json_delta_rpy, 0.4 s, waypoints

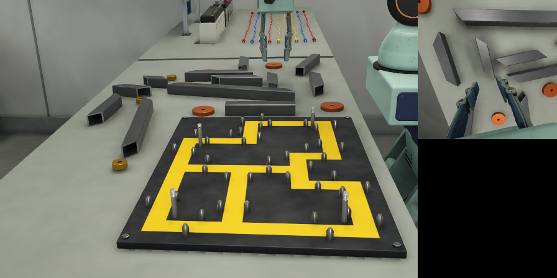R 317 -349 935, 1 1 -100, 100 5 1, 50. Base. Camera 322 1110 1251, 13 -92 -37, -99 -12 -5

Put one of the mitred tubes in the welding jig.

{"arm": {"position": {"x": 5.9, "y": 30.9, "z": -43.1}, "rotation": {"roll": 0.0, "pitch": 0.4, "yaw": -1.9}}, "base": {"forward": 0.2, "left": 0.2, "turn_left": 0.0}}
